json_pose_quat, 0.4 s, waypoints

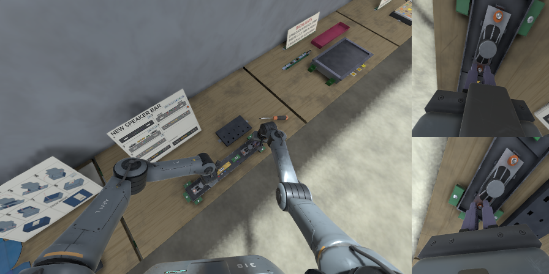R 522 -352 38, 0 -1 -100, 25 97 -1, 15. L 311 -24 37, 0 0 -100, 78 63 0, 17. Base. Head -4 68. Camera 217 -4 946, 37 -3 -93, -7 -100 0
{"right": {"position": [0.522, -0.352, 0.038], "rotation": [0.001, -0.128, -0.992, 0.003], "gripper": 0.015}, "left": {"position": [0.311, -0.024, 0.037], "rotation": [0.001, -0.431, -0.902, 0.001], "gripper": 0.017}, "base": [0.000, 0.000, 0.000], "head": [-0.070, 1.185]}

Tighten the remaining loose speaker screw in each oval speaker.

{"right": {"position": [0.522, -0.353, 0.038]}, "left": {"rotation": [0.001, -0.175, -0.985, 0.002]}}
